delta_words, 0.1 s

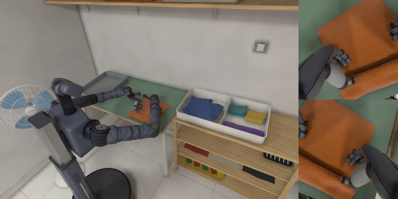R -66 1083 1212, -34 92 -19, 50 35 79, 37, tips 15 21 124, 21 73 125, 4 73 125, -12 74 121, -27 76 109. L -200 1083 1299, -2 92 -40, -49 -36 -79, 37, tips 15 -21 124, 21 -73 125, 4 -73 125, -13 -74 122, -27 -75 109. Base. Camera 1880, -6 60 80, 100 9 0

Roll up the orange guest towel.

R left 5 up 9 near 7 tipaway 4 tipright 2 open 2t500499500i500501500m500501500r500501500l500501500 L left 4 up 9 near 7 tipaway 4 tipright 2 open 2t500501500i500499500m500499500r500499500l500499500 B500500500
